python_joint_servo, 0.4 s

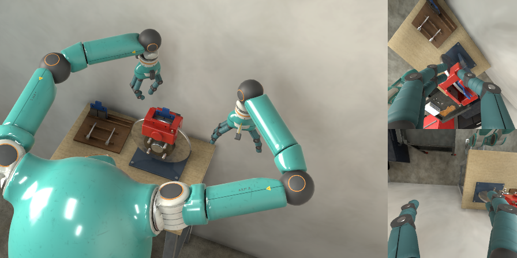R joints 87 100 -55 115 112 -100 -49, 359 -366 350, 0 0 -100, 0 100 0, 126, tips 0 -75 146, 12 74 147, -12 74 147. L joints 111 25 -72 62 -81 98 11, 517 -28 313, 0 1 -100, 64 -77 -1, 18, tips 0 18 146, 12 -17 147, -12 -17 147. Torso joints 476. Base. Camera -690 -316 1612, 64 5 -76, 21 -97 11
right.servo_j([1.524, 1.737, -0.961, 2.013, 1.959, -1.753, -0.858])
right.gripper.move(0.126)
right.move_thumb(0.000, -0.075, 0.146)
right.move_index(0.012, 0.074, 0.147)
right.move_middle(-0.012, 0.074, 0.147)
left.servo_j([1.930, 0.438, -1.249, 1.090, -1.416, 1.718, 0.199])
left.gripper.move(0.018)
left.move_thumb(0.000, 0.018, 0.146)
left.move_index(0.012, -0.017, 0.147)
left.move_middle(-0.012, -0.017, 0.147)
torso.move(0.476)
base.move(0.000, 0.000, 0.000)

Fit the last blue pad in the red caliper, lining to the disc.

left.servo_j([1.861, 0.544, -1.241, 1.127, -1.448, 1.721, -0.433])
left.gripper.move(0.019)
